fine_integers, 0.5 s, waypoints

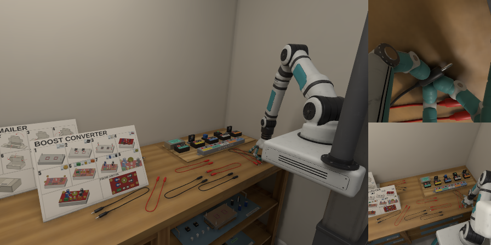R 412 -259 1, 1 -2 -100, -10 99 -2, 10, tips 0 -13 133, 100 -33 139, 7 10 132, -8 11 133, -108 -35 133. Base. Camera -198 864 570, 76 -59 -28, -60 -80 4
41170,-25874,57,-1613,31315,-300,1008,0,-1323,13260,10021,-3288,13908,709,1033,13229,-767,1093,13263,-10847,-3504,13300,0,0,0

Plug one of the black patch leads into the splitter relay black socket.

42432,-26191,3911,-1612,31386,-257,0,0,-946,12994,9974,-3291,13926,555,768,13092,-638,858,13064,-10171,-3318,13766,-19,57,0
